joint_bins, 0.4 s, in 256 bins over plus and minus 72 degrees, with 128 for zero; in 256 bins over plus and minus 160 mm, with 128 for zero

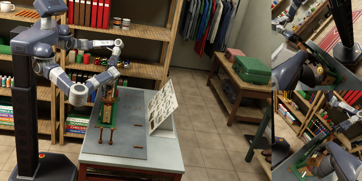R joints 36 80 -86 92 109 -71 -54, 420 -34 252, 0 0 -100, -26 97 0, 40, tips 15 19 124, 24 74 125, 7 75 125, -10 40 66, -21 39 59. L joints 67 73 -74 79 107 -104 -88, 421 315 252, 0 0 -100, 26 97 0, 40, tips 15 -19 124, 24 -74 126, 6 -74 125, -10 -40 66, -21 -39 59. Torso joints 667. Base. Camera 512 -1580 1114, 6 89 -46, 99 0 14

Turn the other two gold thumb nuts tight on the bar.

127 126 125 131 124 132 131 107 128 128 128 128 128 128 128 128 128 128 128 128 128 128 128 126 126 124 129 127 133 128 106 128 128 128 128 128 128 128 128 128 128 128 128 128 128 128 128 128 128 128
